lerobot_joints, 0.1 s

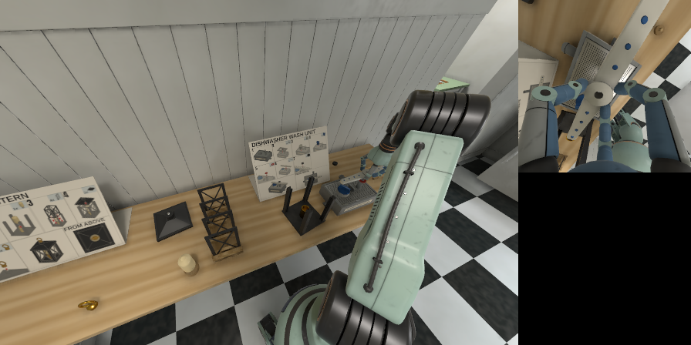R joints 64 39 80 9 56 123, 263 -532 165, 4 -3 -100, -98 19 -4, 39, tips 0 -35 146, 20 12 145, -21 13 145. Torso joints 290. Base. Camera 42 169 724, 61 -35 -71, -50 -86 0
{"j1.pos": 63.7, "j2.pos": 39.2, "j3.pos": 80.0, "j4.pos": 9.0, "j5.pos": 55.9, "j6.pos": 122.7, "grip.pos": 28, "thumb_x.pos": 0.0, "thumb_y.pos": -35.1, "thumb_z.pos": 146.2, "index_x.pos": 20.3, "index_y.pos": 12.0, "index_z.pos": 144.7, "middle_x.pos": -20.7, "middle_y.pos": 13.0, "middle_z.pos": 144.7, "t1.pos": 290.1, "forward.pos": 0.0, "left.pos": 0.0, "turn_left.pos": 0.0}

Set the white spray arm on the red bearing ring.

{"j1.pos": 63.9, "j2.pos": 39.3, "j3.pos": 80.7, "j4.pos": 10.0, "j5.pos": 54.9, "j6.pos": 122.2, "grip.pos": 17, "thumb_x.pos": 0.0, "thumb_y.pos": -14.6, "thumb_z.pos": 138.9, "index_x.pos": 18.9, "index_y.pos": -0.7, "index_z.pos": 141.6, "middle_x.pos": -17.3, "middle_y.pos": -1.4, "middle_z.pos": 140.7, "t1.pos": 290.1, "forward.pos": -0.1, "left.pos": -0.2, "turn_left.pos": 0.0}
